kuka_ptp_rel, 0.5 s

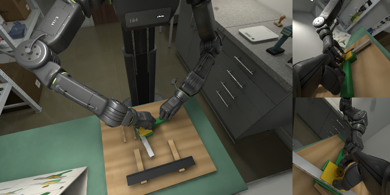R joints 63 45 -89 91 103 -50 -62, 459 -118 50, -1 -1 -100, -8 100 -1, 35, tips 12 15 104, 20 63 105, 5 63 105, -8 34 55, -18 33 50. L joints 18 25 -47 102 52 -41 -26, 442 -31 40, 16 -33 -93, -41 84 -36, 0, tips 18 -37 67, 14 -43 105, 5 -36 62, -9 -34 56, -19 -33 51. Torso joints 822. Base. Camera 745 -173 613, -60 15 -79, 26 96 -2

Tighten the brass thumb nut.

R: PTP_REL {A1 0.78, A2 -5.83, A3 1.15, A4 -8.08, A5 2.97, A6 -13.37, A7 -18.06}
R: GRIP(23.7)
R: SET_thumb({thumb_x 0.1, thumb_y 5.5, thumb_z 0.4})
R: SET_index({index_x 0.0, index_y -6.8, index_z 0.0})
R: SET_middle({middle_x 0.0, middle_y -7.0, middle_z 0.1})
